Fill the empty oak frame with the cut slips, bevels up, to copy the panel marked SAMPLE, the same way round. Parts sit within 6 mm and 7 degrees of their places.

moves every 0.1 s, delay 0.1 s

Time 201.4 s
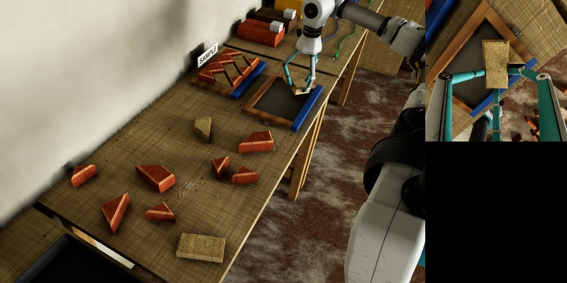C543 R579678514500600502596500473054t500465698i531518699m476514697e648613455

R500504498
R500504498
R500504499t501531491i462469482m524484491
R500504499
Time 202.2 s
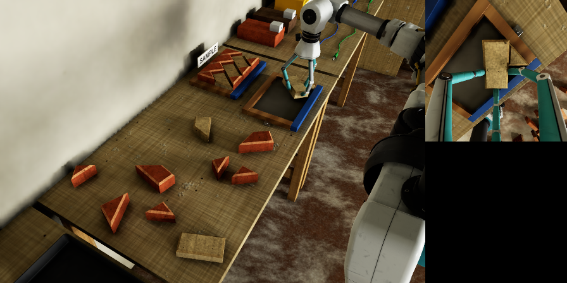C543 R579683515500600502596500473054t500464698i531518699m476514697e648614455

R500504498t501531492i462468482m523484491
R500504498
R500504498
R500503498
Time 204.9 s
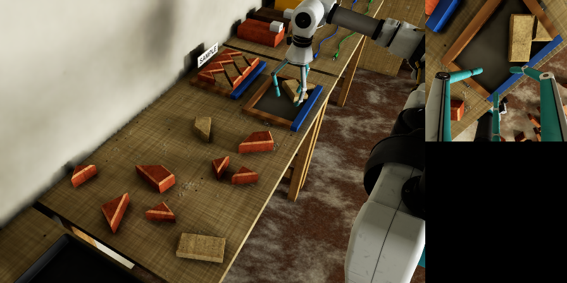C543 R565676490500600502597500474075t500456699i538522699m462522700e647613456

R465498441499498500500
R464498441
R464499441499498500500e474498512
R464499440
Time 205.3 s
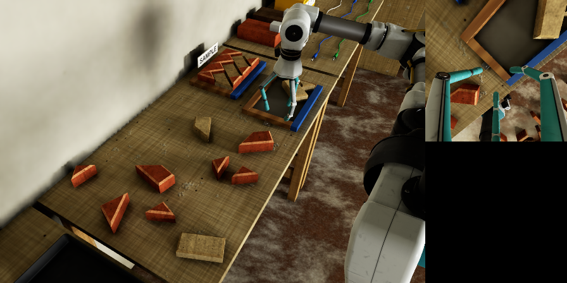C543 R553676471501600502597500476075t500456699i538522699m462522700e640614459

R465498440
R465498440499499500500
R465499441499498500500
R465499441e455499512
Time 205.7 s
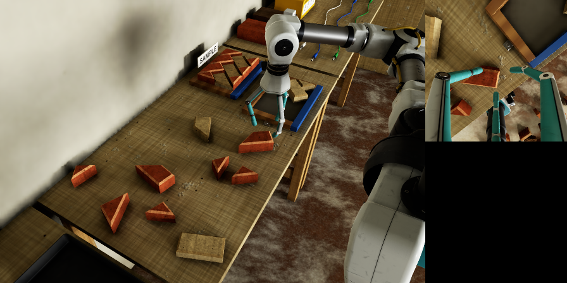C543 R540676451501600502598500478075t500456699i538522699m462522700e627613464

R465499441499498500500e450497510
R465499440
R464499440
R464499441499499501500
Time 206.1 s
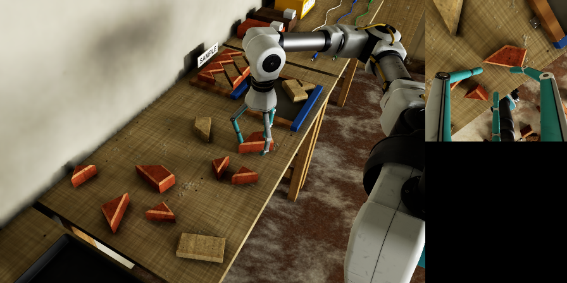C543 R528676431501600501598499480075t500456699i538522699m462522700e607612467

R464498441499498501500
R465498441e436498495
R465499440500498500500e433497491
R465499440e432496486
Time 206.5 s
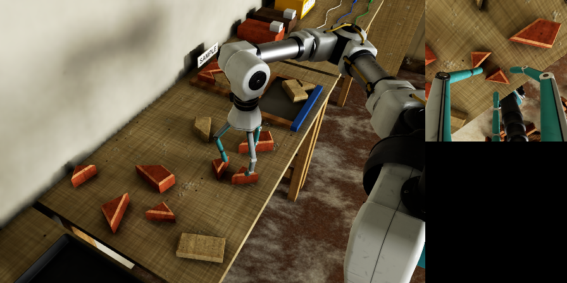C543 R516676411501600501598500481075t500456699i538522699m462522700e583611466

R465499440e434498482
R465499440499499501500e437499478
R465499441499498501500e439498474
R465499441
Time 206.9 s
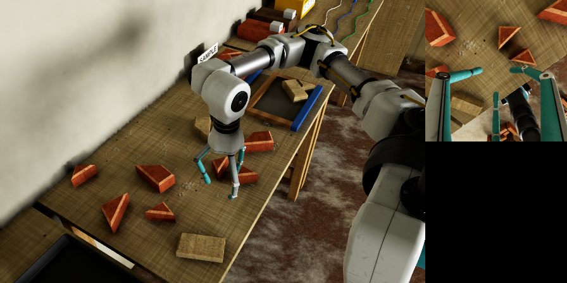C543 R504676391500600501599500483075t500456699i538522699m462522700e560610458

R465499441500498500500
R466499442
R468499445
R472499451499499501500
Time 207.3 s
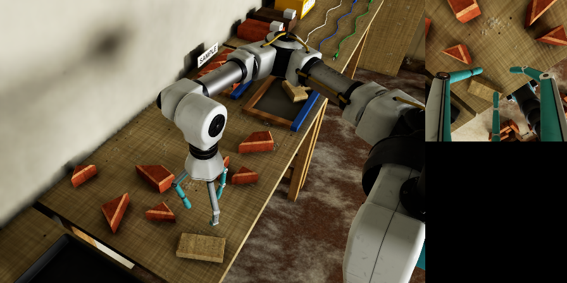C543 R492676372501600501599499485075t500456699i538522699m462522700e539609445

R476500459
R482502470499499501500
R488503479
hold
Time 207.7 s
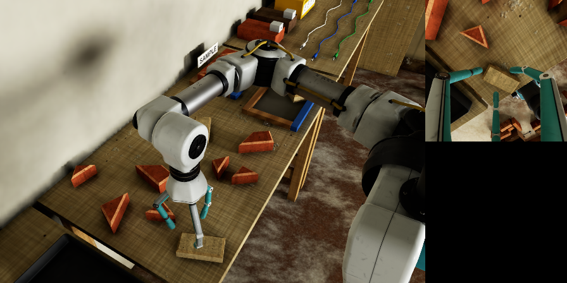C543 R485677360501600500599499486075t500456699i538522699m462522700e530610436

R498501494
R500500498
hold
hold
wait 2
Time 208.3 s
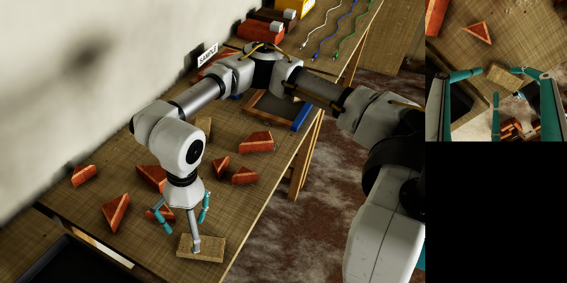C543 R485677359500600500599500486075t500456699i538522699m462522700e529610435

hold
hold
R500500499
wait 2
R500508498
R500516498
R500523498
R500523499
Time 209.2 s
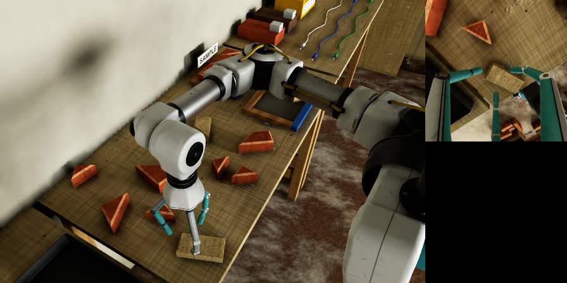C543 R484681359500600500599500486075t500456699i538522699m462522700e529613435

R500520498
R500515498
R500509499
R500505499
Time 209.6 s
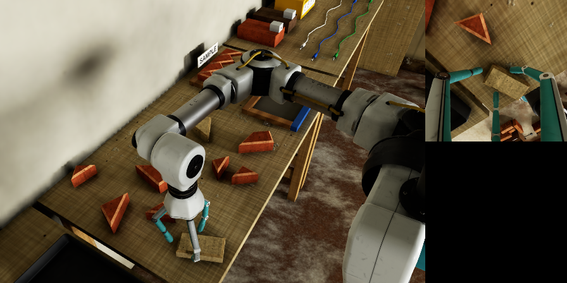C543 R484687359500600500599500486075t500456699i538522699m462522700e529616435

hold
hold
hold
Rt500503500i498499500m503499500
Rt500508500i493496500m507496500
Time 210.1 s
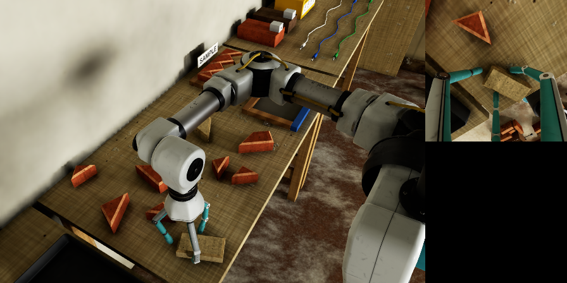C543 R484688359500600500599500486074t500457700i538522699m462521700e529616435

Rt500501500i499500500m501500500
Rt500509498i488493498m512493498
Rt500519495i476486494m526485493
Rt500533491i461477487m540477486
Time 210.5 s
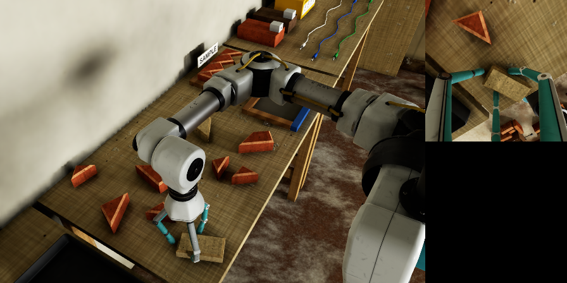C543 R484688359500600500599500486056t500469697i532516699m468516699e529616435

Rt500527492i459479485m542478484
hold
Rt500524493i461481486m541480485
Rt500523494m540481486
Rt500522494i462482487m539482486
hold
Rt500521494i463483487m538483487
hold
R501497499
R501487499
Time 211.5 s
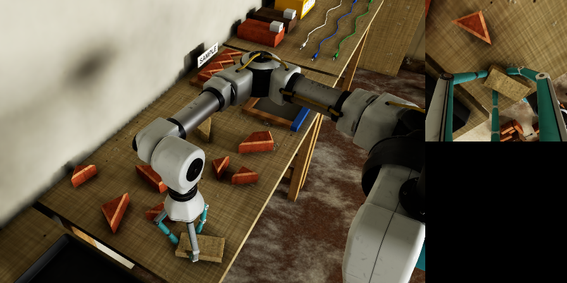C543 R484688359500600500599500486053t500471697i531515698m469515699e529616435

R502474500500499501500
R506461508500495501500
R513456520500491500500i461483487m539482487
R522465535500486499500
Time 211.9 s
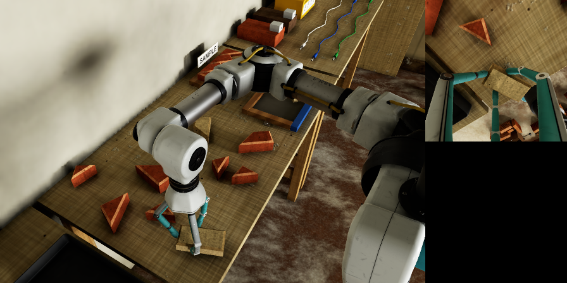C543 R486678361499600500600501490053t500471697i531515699m469516699e531611438

R530478547500481499500
R535490554500478499500
R536495556500476500500
R537498556501476499500t500520495i461483487m540483486
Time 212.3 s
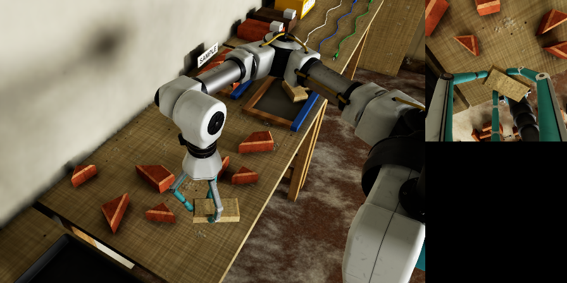C543 R497673379499600499599501514053t500471696i531516699m469516699e548610451

R536498555501476499500e564502535
R536499556501477499500
R535498556500477499500
R536498556500476499500
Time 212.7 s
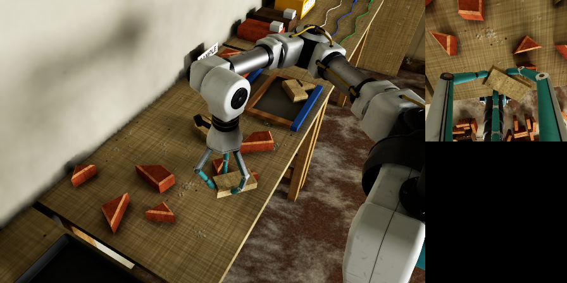C543 R509673398499600499591501541053t500472697i531516699m469516699e570611462

R536498556501476499500t500519495i461484486m539483486
R536498556501476500500
R536498555501477500500i461485487
R536498555501476499500i460484486m540483486
